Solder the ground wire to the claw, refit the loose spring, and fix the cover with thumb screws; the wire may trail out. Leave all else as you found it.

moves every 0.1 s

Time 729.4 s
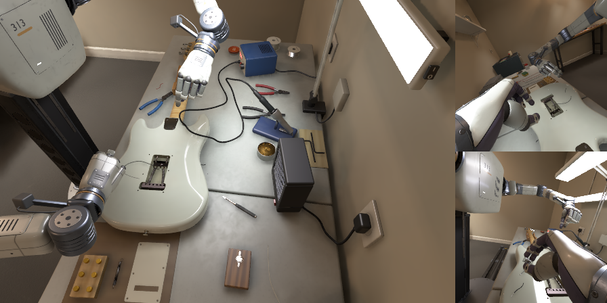C552 R419638345469572561537450578009t515533624i524557626m507557625r490543555l478542551e349605288 L466622387464590475516533593010t515471625i515436626m506457575r490460566l479461560e462561493

L457522461513512497500
L458524462513512497500e501486436
L461529463513512497500
L465535466512511497500e498508439
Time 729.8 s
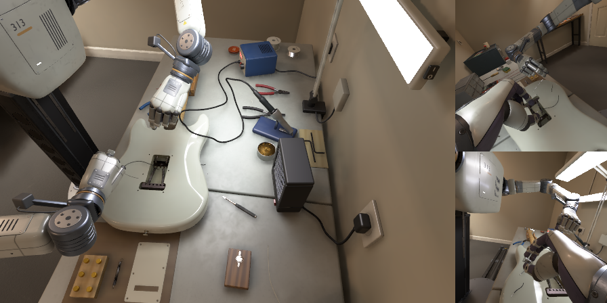C552 R419638345469572561537450578009t515533624i524557626m507557625r490543555l478542551e349605288 L450631374465594496531516594010t515471625i515436626m506456574r490460566l479461560e463556470

Rt502512497m499494498 L470543469511510498500e499526447
L477544475509508498500e498531455
L483539481507506499500e496526463
L488528487505504499500e496519474
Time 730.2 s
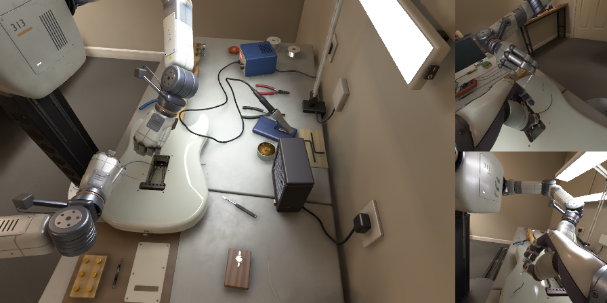C552 R419638345469572561537450578008t516533624i524557626m506557625r490543555l478542551e349605288 L441647365468594512542503591010t515471625i515436626m506456574r490460566l479461560e461566452

L493515493e497509485
Le499503495
hold
hold
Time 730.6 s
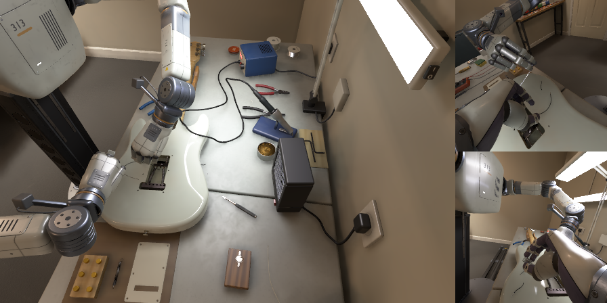C552 R419638345469572561537450578008t516533624i524557626m506557625r490543555l478542551e349605288 L439650363469594515544501590010t515471625i515436626m506456574r490460566l479461560e461568448

L501507500499501497500
L501514500498501495500
L500519500497502494500e502511502
L500518500497501495500e503515504
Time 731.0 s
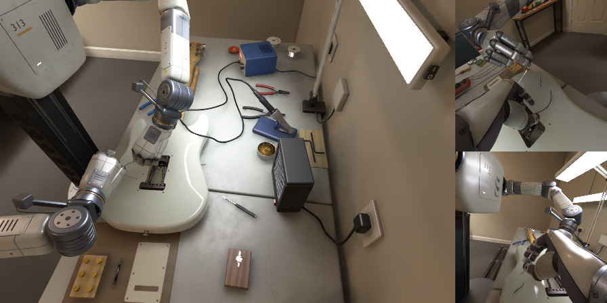C552 R419638345469572562537450578008t516533624i524557626m506557625r490543555l478542551e349605288 L439655363474596513545500589010t515471625i515436626m506456574r490460566l479461560e461570448

L500515500
L500512500499500498500
L500507500
hold
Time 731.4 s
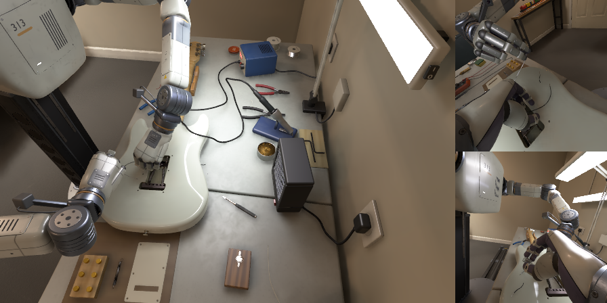C552 R419638345469572561537450578008t516533624i524557626m506557625r490543555l478542551e349605288 L439659363477597511545501589010t515471625i515436626m506456574r490460566l479461560e461574449

hold
hold
L500501501
L500502501
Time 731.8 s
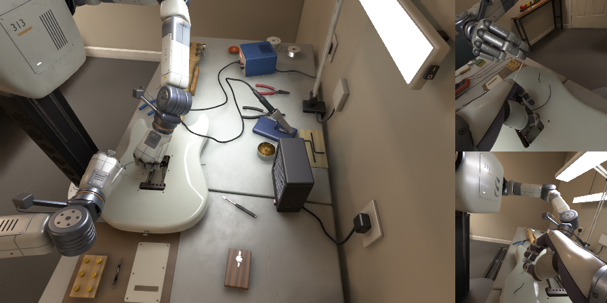C552 R419638345469572561537450578008t516533624i524557626m506557625r490543555l478542551e349605288 L439660363477597511545501589010t515471625i515436626m506456574r490460566l479461560e461574449

hold
Rt500512496 L500501501
hold
hold
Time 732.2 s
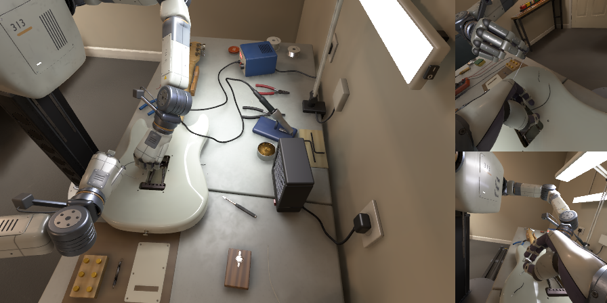C552 R419638345469572561537450578008t515533624i524557626m506557626r490543555l478542551e349605288 L439660364477597511545501589010t515471625i515436626m506456574r490460566l479461560e461574449

Lt500494500i500506500
hold
Lt500494500i501507500
Lt500494500i501507500
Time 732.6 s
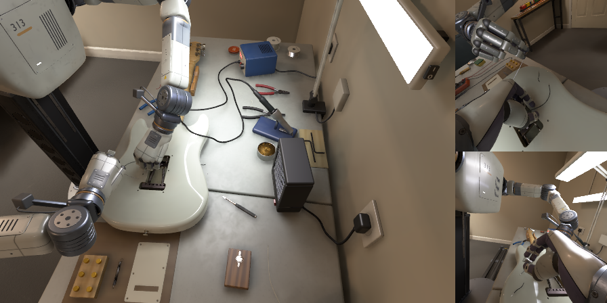C552 R419638345469572561537450578008t515533624i524557626m506557626r490543555l478542551e349605288 L439660364477597511545501589002t515466625i516442626m506457574r490460566l479461560e461574449

Lt500494499i501507499
Lt500493499i501506499
Lt500494499i501507498
Lt500495500
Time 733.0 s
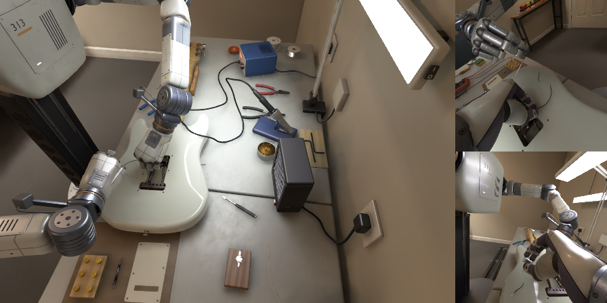C552 R419638345469572561537450578008t515533624i524557626m506557626r490543555l478542551e349605288 L439660364477597511545500589000t515461625i517448626m506457574r490460566l479461560e461574449

Lt500494500
Lt500493499
Li499500500
Lt501492497i501505499m500500499l500500499
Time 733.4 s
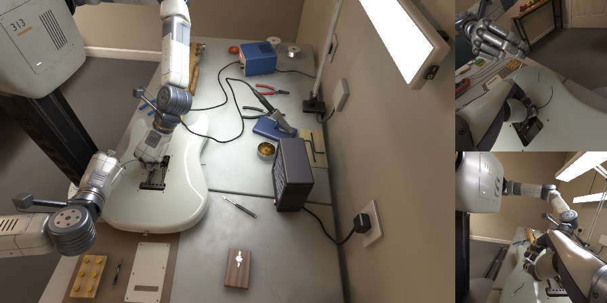C552 R419638345469572561537450578008t515533624i524557626m506557626r490543555l478542551e349605288 L439660364477597511545500589000t515459626i517449626m506457574r490460566l479461560e461574449

Lt501490496i501508497m500500497r500500497l500500497
Lm500500497
Lm500500497r500500497l500500497
Lm500500497r500500497
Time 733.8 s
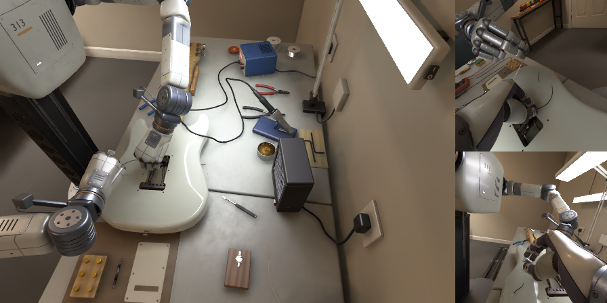C552 R419638345469572561537450578008t515533624i524557626m506557626r490543555l478542551e349605288 L439660364477597511545500589000t515459625i517449625m506456571r490460563l479461556e461574449

Lm500500497l501499498
Lm500500497r500500497l501499498
Lm500500497l500499498
Lm500500497r500499498l500500498
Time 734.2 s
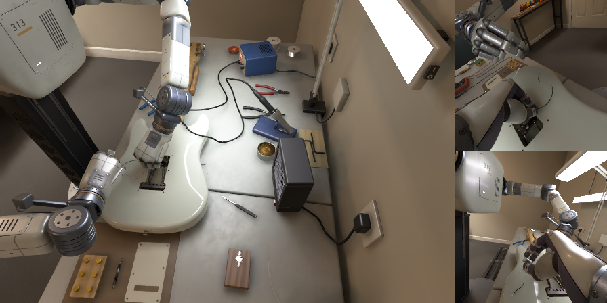C552 R419638345469572561537450578008t515533624i524557626m506557626r490543555l478542551e349605288 L439660364477597511545500589000t515459625i517449625m506456567r490460559l479459554e461574449

L500499500m500499498l500499498
L500498500r500499499
L500497499r500499499
L500496499
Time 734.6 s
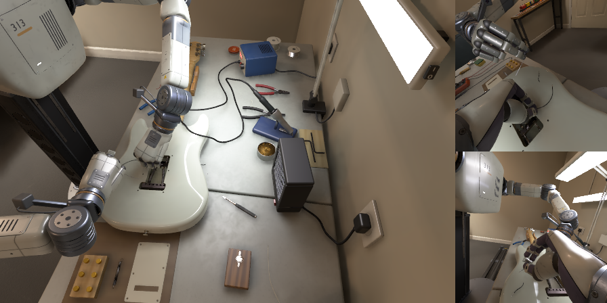C552 R419638345469572561537450578008t515533624i524557626m506557626r490543555l478542551e349605288 L439659364477597511545501589000t515458625i517449625m506455565r490459558l479459552e461573449

hold
hold
Lr499499500
hold
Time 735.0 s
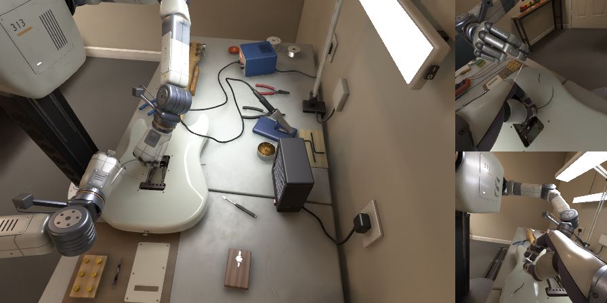C552 R419638345469572561537450578008t515533624i524557626m506557626r490543555l478542551e349605288 L439659364477597511545501589000t515458625i517449625m506455565r490458558l479458552e461573449

hold
hold
hold
L500499502500496500500
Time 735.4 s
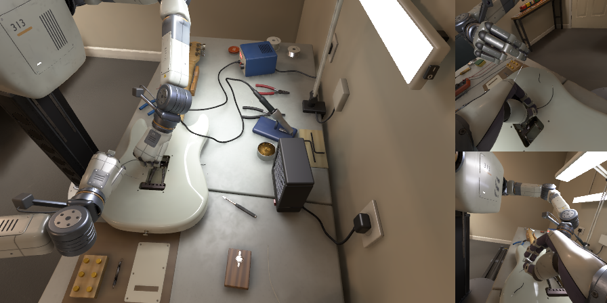C552 R419638345469572561537450578008t515533624i524557626m506557626r490543555l478542551e349605288 L439659364477597511545501589000t515458625i517449625m506455565r490458558l479458552e461573449

L500498503500492500500
L500498503500489500500
L499499503500488500500
L499500503500488500500
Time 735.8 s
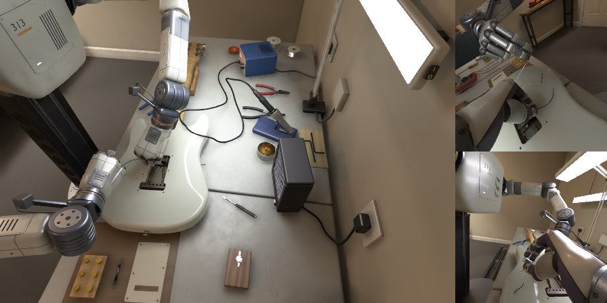C552 R419638345469572561537450578008t515533624i524557626m506557626r490543555l478542551e349605288 L439658364475597508534501594000t515458625i517449625m506455565r490458558l479458552e462569451

L499500503500488499500
L499501503500489499500
L499501503500489499500
L499501503500489499500
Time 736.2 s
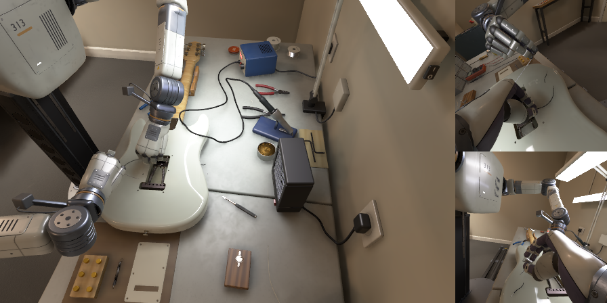C552 R419638345469572562537450578008t515533624i524557626m506557626r490543555l478542551e349605288 L439658365475597505520500598000t515458625i517449625m506455565r490458558l479458552e461564452

L500501503500489499500
L499503503500489498500
L499505503500490498500
hold
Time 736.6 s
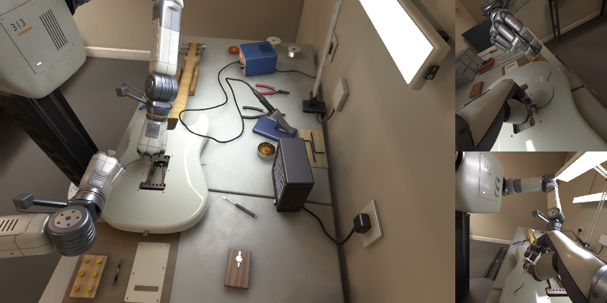C552 R419638345469572561537450578008t515533624i524557626m506557626r490543555l478542551e349605288 L439659366477597501506500600000t515458625i517449625m506455565r490458558l479458552e459558450

hold
L500500500500499500500
hold
hold
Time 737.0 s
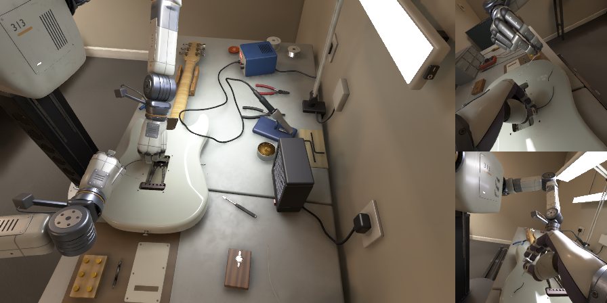C552 R419638345469572561537450578008t515533624i524557626m506557626r490543555l478542551e349605288 L439660367477597501503500600000t515458625i517449625m506455565r490458558l479458552e459557449

hold
hold
hold
hold
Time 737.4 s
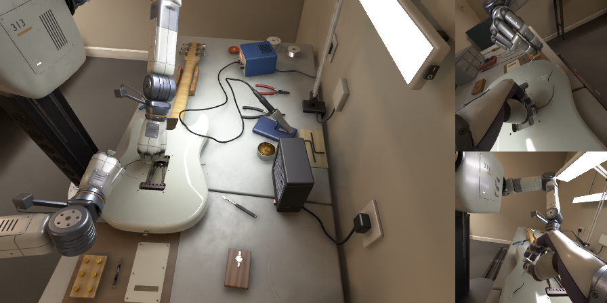C552 R419638345469572561537450578008t515533624i524557626m506557626r490543555l478542551e349605288 L439660367477597501503500600000t515458625i517449625m506455565r490458558l479458552e459557449

Lt501493498i501507498l500500501
L500501500t501499499i500500499m500501504r500500502l500500502
Rt501511497m500493497 Lt500506500i499493500m500500506r500502506l501502505
Lt501508499i499490500m500500506r500501504l501502506
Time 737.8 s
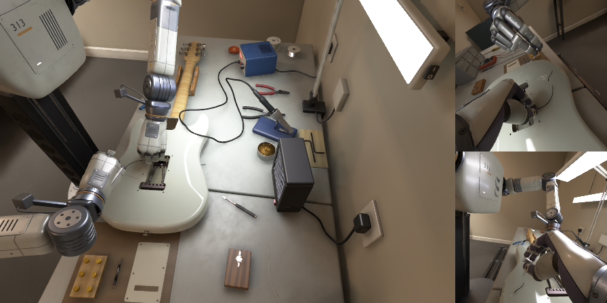C552 R419638345469572561537450578008t515533624i524557626m506557626r490543555l478542551e349605288 L439660367477597501503500600000t515460625i516447626m506456568r490458560l478459554e459557449

Li499492500m500500506
Lt500506500m500501504r500500502l500501502
Lt500502500i500498500m500500502l500500502
Lr500500502l500500501
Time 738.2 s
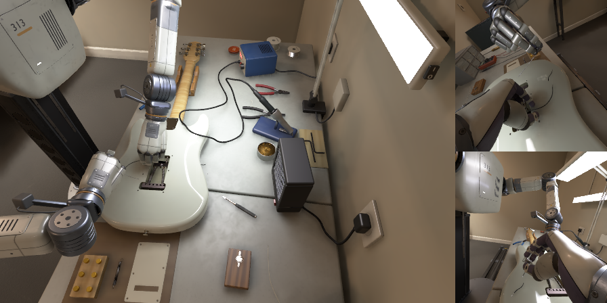C552 R419638345469572561537450578008t516533624i524557626m506556625r490543555l478542551e349605288 L439660367477597501503500600004t515468624i516440626m506456574r490459564l479461559e459557449

Lr500500502
hold
Lr500501501
Lt500500501
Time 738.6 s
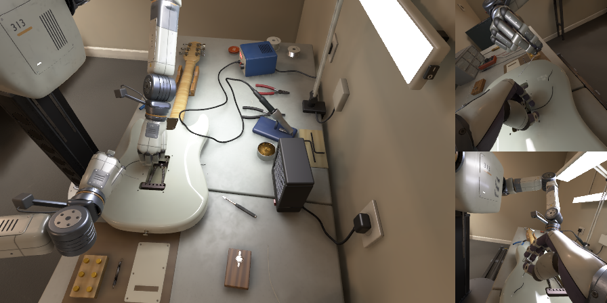C552 R419638345469572561537450578008t516533624i524557626m506556625r490543555l478542551e349605288 L439660367477597501503500600005t515467624i516439625m506456574r490459566l478461559e459557449

hold
hold
hold
hold
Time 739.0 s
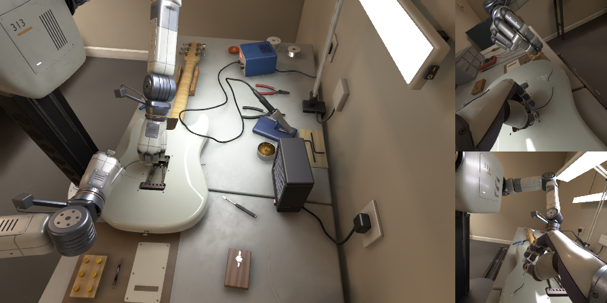C552 R419638345469572561537450578008t516533624i524557626m506556625r490543555l478542551e349605288 L439660367477597501503500600004t515467625i516439625m506456574r490460566l478461559e459557449

Lt499494500i500505500
Lt500494500
Lt500493499i501506500
Lt500493499i501506500
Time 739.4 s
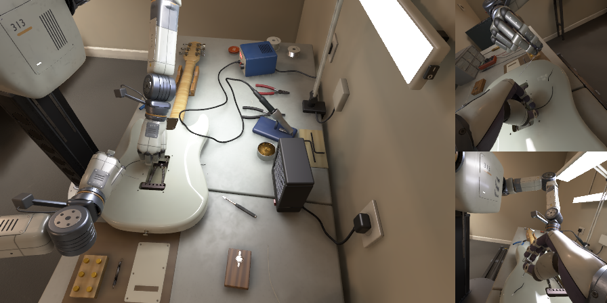C552 R419638345469572561537450578008t516533624i524557626m506556625r490543555l478542551e349605288 L439660367477597501503500600000t515462625i516444626m506456574r490460566l478461559e459557449

Li501505500
Lt500495499i501505498m500500499r500500499
Lt500492498i501509497m500500497r500500497l501500497
Ri499495499 Lt500491497
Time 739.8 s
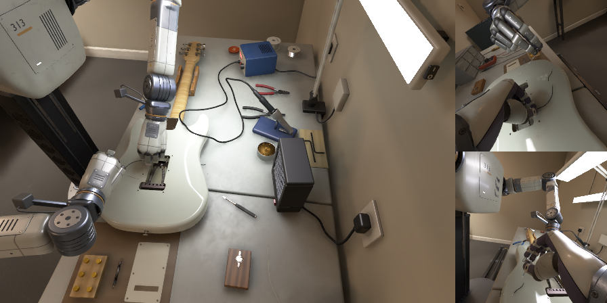C552 R419638345469572561537450578008t516533624i524557626m506556625r490543555l478542551e349605288 L439660367477597501503500600000t515459625i517448626m506456573r490460565l479461559e459557449

Lm500500497r500500497
Lm500500497r500500497l501500498
L499500500m500500497l500500498
L497501500m500500497r500500497l500500498
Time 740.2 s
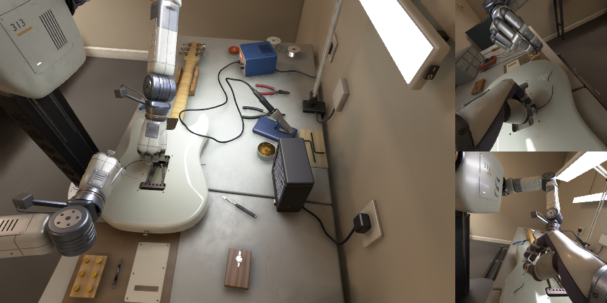C552 R419638345469572561537450578008t516533624i524557626m506556625r490543555l478542551e349605288 L438660367477597501503500600000t515458624i516447626m506456569r490460561l479461555e459557449

L496501501t501495499i501505498m500500497r500499498l500499498
L495501501t501496498m500500499l500499499
L495501501r500499500
L495501501m500500501l500500501
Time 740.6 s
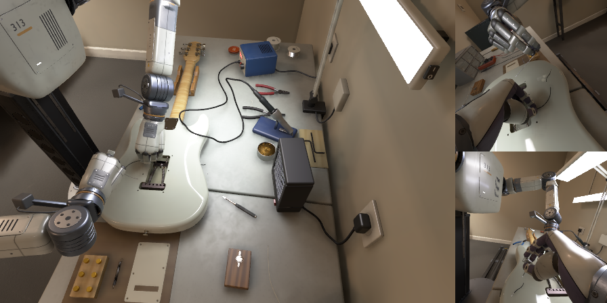C552 R419638345469572561537450578008t516533624i524557626m506556625r490543555l478542551e349605288 L437660367477597501503500600000t515458624i517447626m506456567r490459559l478460554e458556449

Lt501494498i501507498
L499501500t501496499i501505499
Lt501495499
hold
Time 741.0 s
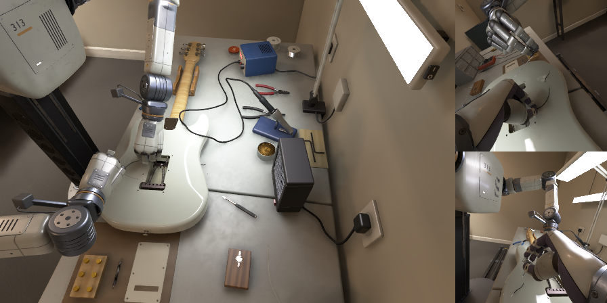C552 R419638345469572561537450578008t516533624i524557626m506556625r490543555l478542551e349605288 L436660367477597501503500600000t515458624i517447626m506456568r490459560l478460554e458556448

Lr500500501l501500500
Lt501494499i501506498
Lt501493498i501507497r500499500
Li501508497m500500499r500499499l500500499
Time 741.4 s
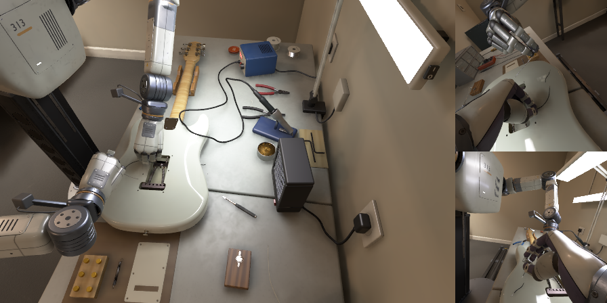C552 R419638345469572561537450578008t516533624i524557626m506556625r490543555l478542551e349605288 L436660367477597501503500600000t515458625i517447626m506456568r490459560l479460555e458556448

Lt501492497i501509497m500500498r500499498
L500500500l500499498
L500499500t501495498i501506498l500499499
L500498502i501505498m500500501r500500501l500500501
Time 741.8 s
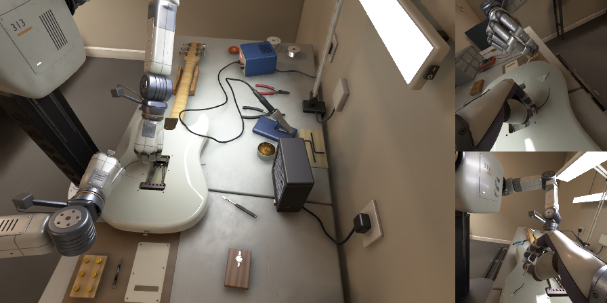C552 R419638345469572561537450578008t516533624i524557626m506556625r490543555l478542551e349605288 L436660367477597501503500600000t515458624i517448626m506456566r490458559l478459553e458556448

L500498505t501496498
L500499506m500500502l501501501
Lt500496499i500504499r500501501
L500501501
